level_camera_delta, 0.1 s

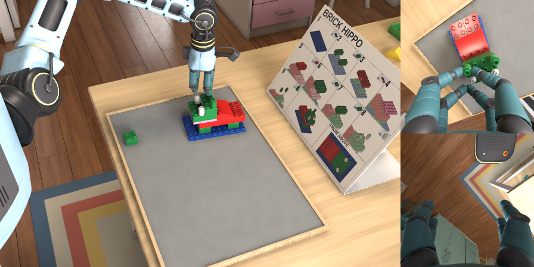R -168 567 40, 0 100 0, 33 0 95, 112, tips 19 -66 131, 19 66 131, -19 66 131, -19 -66 131. L 6 791 984, -1 100 1, -16 1 -99, 9, tips 19 12 130, 19 -13 130, -19 -6 130, -19 4 130. Base. Camera 913, 0 70 72, 100 0 0

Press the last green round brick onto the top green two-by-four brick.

R500500500 L499506500500500500491t500484493i500525486m500524484r500474483 B500500500
